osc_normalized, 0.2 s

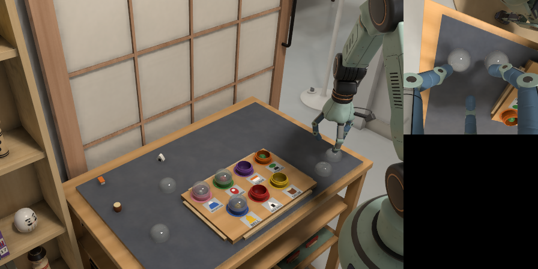R -245 -347 90, 1 0 -100, 98 -18 1, 63, tips 0 -40 147, 34 19 146, -35 20 146. Base. Camera 727 209 861, -51 -63 -58, -78 63 0

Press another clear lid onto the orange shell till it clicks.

[-0.064, 0.041, -0.083, 0.003, 0.011, 0.037, 0.11, 0.000, 0.000, 0.000, 0.000, 0.000, 0.000, 0.000, 0.000, 0.000, 0.000, 0.000, 0.000]
